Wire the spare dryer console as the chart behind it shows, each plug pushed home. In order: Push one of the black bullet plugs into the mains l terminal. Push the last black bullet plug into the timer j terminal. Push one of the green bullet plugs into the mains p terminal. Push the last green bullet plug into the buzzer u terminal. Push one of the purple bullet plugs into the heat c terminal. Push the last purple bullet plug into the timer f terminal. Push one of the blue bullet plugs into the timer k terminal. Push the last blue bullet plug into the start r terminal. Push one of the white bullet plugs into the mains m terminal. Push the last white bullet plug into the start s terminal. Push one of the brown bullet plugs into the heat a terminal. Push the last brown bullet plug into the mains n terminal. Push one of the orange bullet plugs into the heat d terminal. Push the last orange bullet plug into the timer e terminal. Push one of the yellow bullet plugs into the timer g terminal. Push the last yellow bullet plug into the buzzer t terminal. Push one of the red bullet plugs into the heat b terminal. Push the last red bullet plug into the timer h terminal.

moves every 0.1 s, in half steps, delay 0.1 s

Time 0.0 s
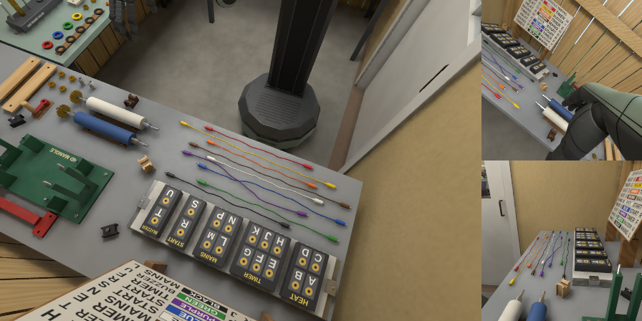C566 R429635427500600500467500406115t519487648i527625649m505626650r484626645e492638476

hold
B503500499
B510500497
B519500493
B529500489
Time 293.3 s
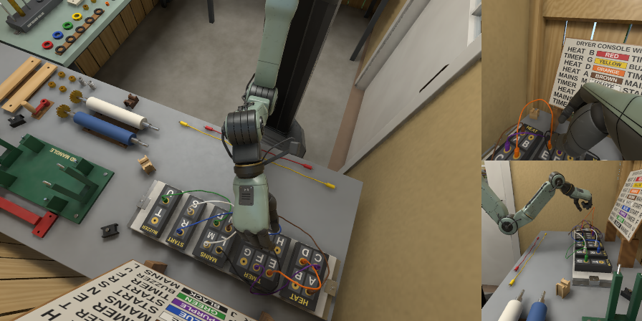C566 R526651270539585464476471407012t520534649i520578650m508553590r487548579e523669382

R529496528480474515500
R529496528478474514500
R527496528478474514500
R527496528480474515500
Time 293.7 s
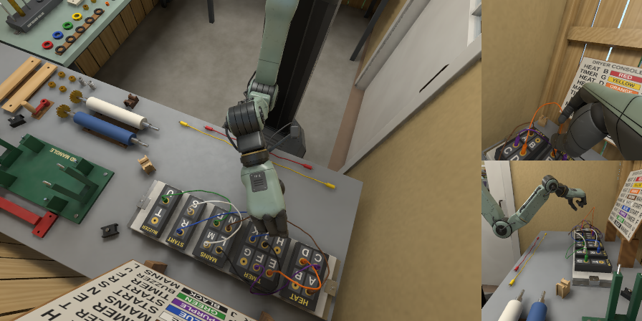C566 R532650276536583457498454411012t520534649i520578650m508553590r487548579e525674389

R530496527480474515500
R530498527480474515500
R529500528480474515500
R527500528480474515500
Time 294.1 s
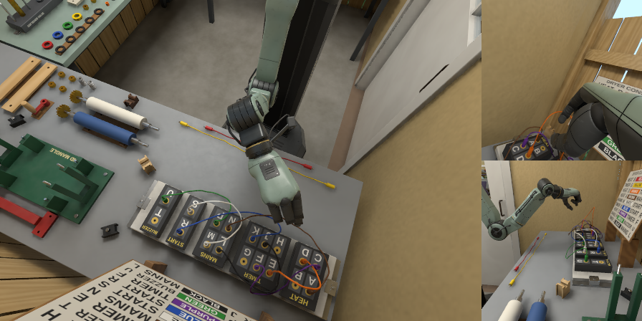C566 R538649282535580451522442421012t520534649i520578650m508553590r487548579e526676395

R527502528480474515500
R527502528480474515500
R527502528480474515500
R527500528479474517500
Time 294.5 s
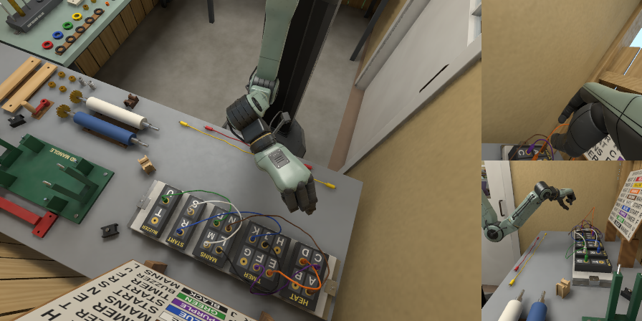C566 R544649288535576445544435438012t520534649i520578650m508553590r487548579e527678400

R529502528479474517500
R529502528480474515500
R527502528480474515500
R527500528480474515500
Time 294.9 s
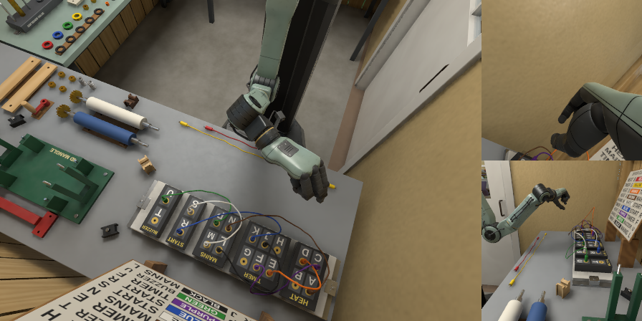C566 R551649294537571440563433459012t520534649i520578650m508553590r487548579e528679403

R527500528480474515500
R527502528479474517500
R528504526481474518500
R528506526482474516500
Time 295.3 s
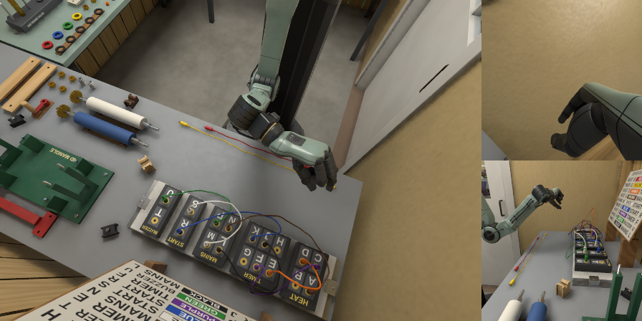C566 R557649300540566436577438484012t520534649i520578650m508553590r487548579e528680403

R525510527480474515500
R525522527480474515500
R527536528480474515500
R527552528481474518500
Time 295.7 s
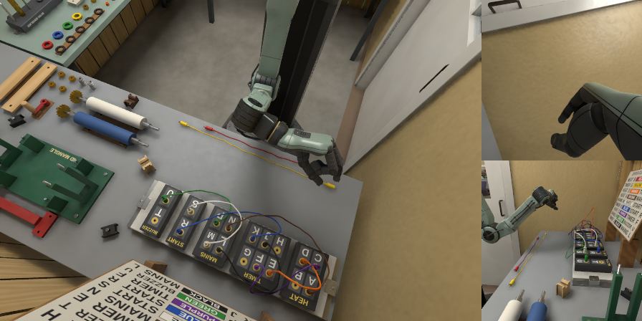C566 R563654306545561434584447509012t520534649i520578650m508553590r487548579e529680405

R528562526481474518500
R528568526480474515500
R525572527479474517500
R525572527481474518500
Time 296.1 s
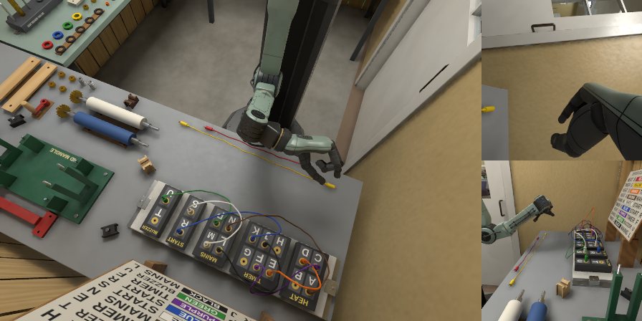C566 R569668312550556434586462534012t520534649i520578650m508553590r487548579e532682411

R527570528481474518500
R527572528479474517500
R525572527479474517500
R525572527481474518500
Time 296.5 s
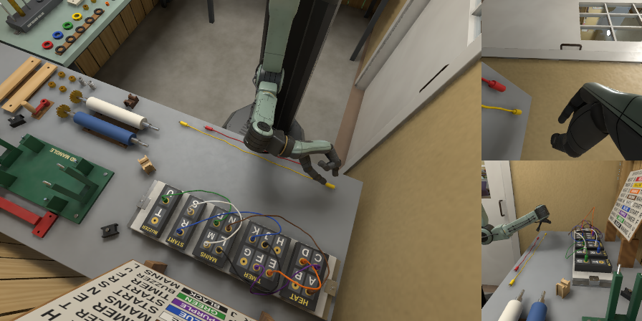C566 R576684318556552436581480555012t520534649i520578650m508553590r487548579e534683416

R526570525482474516500
R526562516483478514500
R526554512486484511500
R520538505492490507500
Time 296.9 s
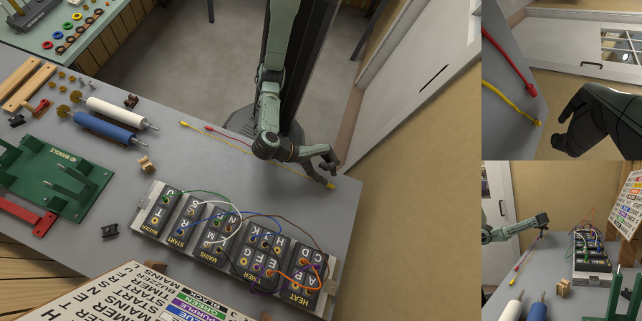C566 R582698323561550439572497569012t520534649i520578650m508553590r487548579e536683418

R512520499498494505500
R505508498
hold
R500500500
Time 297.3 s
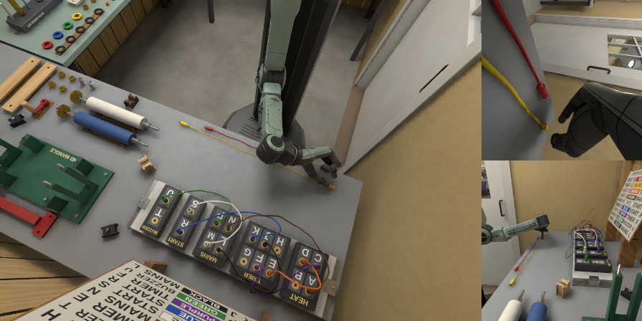C566 R583701323562550440570500571012t520534649i520578650m508553590r487548579e536683417

hold
R501502498
R502512495
R507522490498498499500
R508530488
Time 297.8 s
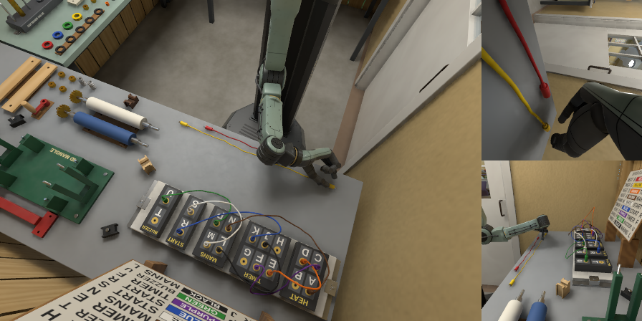C566 R584704321562550440569500572012t520534649i520578650m508553590r487548579e536683416

R507532490
R504524495
R501512498
R500506500
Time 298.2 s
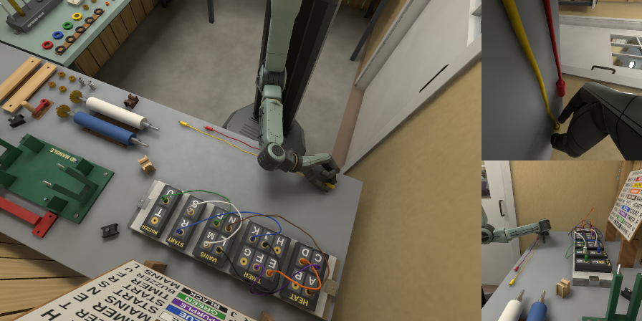C566 R585709320563550440569500572012t520534649i520578650m508553590r487548579e536683416

hold
R500500500
Ri500499500
Rt500501500i500497500
Rt500504500i501494500
Ri501494500
Rt500504500i501493499
